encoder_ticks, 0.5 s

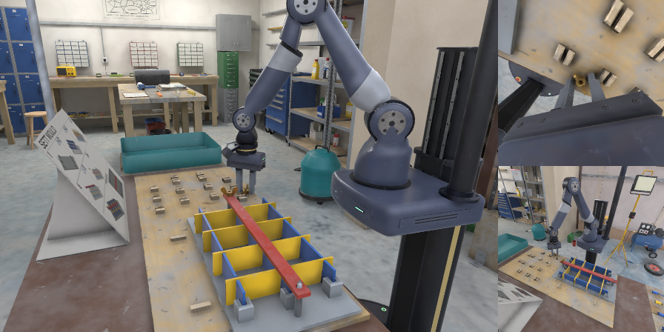R joints 29 44 103 1 33 101, 402 -184 26, 0 1 -100, 77 -64 0, 30. Torso joints 531. Base. Camera 664 752 434, -26 -91 -32, -96 28 1
2372,2550,3221,2054,2422,3194,30,531,0,0,2048

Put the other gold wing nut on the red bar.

2372,2552,3220,2053,2423,3194,0,531,0,0,2048
